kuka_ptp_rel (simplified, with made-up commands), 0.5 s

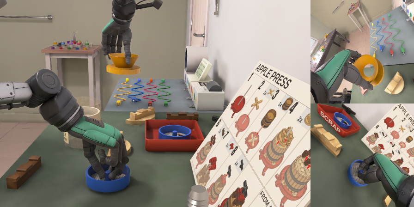R joints 67 59 -77 117 -143 57 -125, 517 -158 26, 7 1 -100, 97 23 7, 3, tips 15 38 124, 24 56 126, 6 56 125, -10 40 62, -21 40 56. L joints 138 27 -140 86 111 -102 151, 511 280 201, 1 2 -100, 41 -91 -2, 86, tips 16 11 123, 21 -95 125, 4 -86 126, -12 -84 121, -28 -86 110. Torso joints 237. Base. Camera 607 -770 355, 1 96 -28, 100 -1 2

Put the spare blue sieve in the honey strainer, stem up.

R: PTP_REL {A1 6.24, A2 -2.81, A3 3.71, A4 5.90, A5 6.03, A6 11.47, A7 1.37}
R: GRIP(0.0)
R: SET_ring({ring_x 0.1, ring_y 0.4, ring_z -3.0})
R: SET_little({little_x -0.8, little_y 1.0, little_z -3.6})
L: PTP_REL {A1 -0.03, A2 0.02, A3 -0.02, A4 -0.05, A5 -0.02, A6 0.03, A7 -0.06}
L: GRIP(71.0)
L: SET_thumb({thumb_x -0.9, thumb_y 0.1, thumb_z 0.1})
